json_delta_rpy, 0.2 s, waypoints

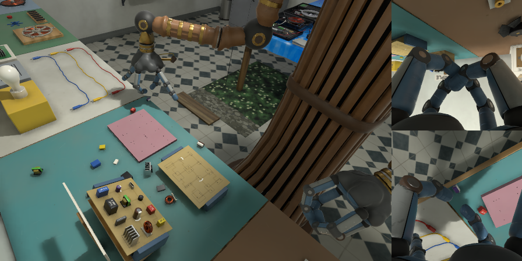R 456 -494 53, 9 9 -99, 89 43 12, 26, tips 0 -23 163, 146 0 158, 0 23 163, -143 0 160. L 393 274 134, 72 -26 -64, -18 82 -54, 0, tips 0 -3 136, 8 6 153, -2 -5 154, -6 8 153. Base. Camera 765 309 652, -42 -57 -70, -84 54 6

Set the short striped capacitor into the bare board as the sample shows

{"right": {"position": {"x": -1.4, "y": -0.5, "z": 1.4}, "rotation": {"roll": 1.1, "pitch": 1.7, "yaw": -17.9}, "thumb": {"thumb_x": 0.0, "thumb_y": -0.1, "thumb_z": 0.0}, "index": {"index_x": 0.3, "index_y": 0.0, "index_z": -0.2}, "middle": {"middle_x": 0.0, "middle_y": 0.0, "middle_z": 0.2}, "ring": {"ring_x": -3.6, "ring_y": 0.0, "ring_z": -3.5}}, "left": {"position": {"x": -0.1, "y": 0.0, "z": 0.0}, "thumb": {"thumb_x": 0.0, "thumb_y": 12.2, "thumb_z": 26.1}, "index": {"index_x": -0.4, "index_y": -7.4, "index_z": -124.6}, "middle": {"middle_x": 2.4, "middle_y": -4.5, "middle_z": -126.9}, "ring": {"ring_x": -5.3, "ring_y": -9.2, "ring_z": -128.3}}, "base": {"forward": 0.0, "left": -0.1, "turn_left": 0.0}}
